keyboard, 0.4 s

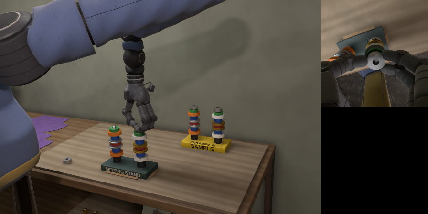R -100 427 1155, -1 100 0, 65 0 -76, 24, tips 0 -24 157, 15 23 159, -15 23 160. Base. Camera 612, -1 29 96, 100 5 0

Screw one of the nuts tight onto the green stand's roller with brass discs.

> d1 w1 k1 e42 x15 thumb 0 -2 1 index 0 1 1 middle 0 2 1
